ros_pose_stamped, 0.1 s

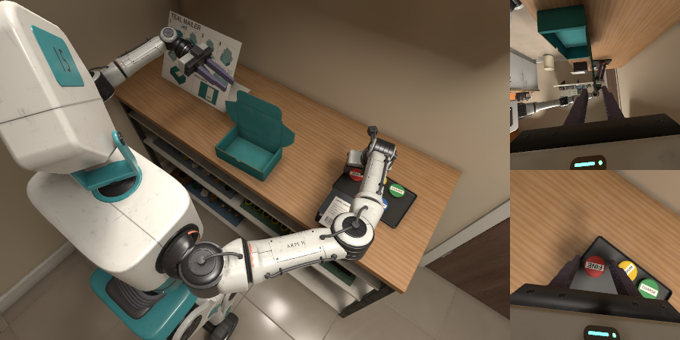R 669 -370 835, 34 15 -93, 40 -92 0, 72. L 581 145 1051, 3 -94 -35, 100 5 -4, 34. Base. Camera -5 -419 1701, 44 34 -83, 59 -81 -2
right_pose: {position: {x: 0.6690, y: -0.3696, z: 0.8350}, orientation: {x: -0.961, y: -0.199, z: -0.186, w: 0.040}}
right_gripper: {position: 0.0716}
left_pose: {position: {x: 0.5808, y: 0.1447, z: 1.0507}, orientation: {x: 0.560, y: 0.602, z: -0.404, w: 0.400}}
left_gripper: {position: 0.0340}
base: {forward: 0.0000, left: 0.0000, turn_left: 0.000}

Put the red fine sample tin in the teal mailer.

right_pose: {position: {x: 0.6715, y: -0.3680, z: 0.8280}, orientation: {x: -0.961, y: -0.199, z: -0.188, w: 0.039}}
left_pose: {position: {x: 0.5808, y: 0.1447, z: 1.0506}, orientation: {x: 0.560, y: 0.602, z: -0.404, w: 0.400}}
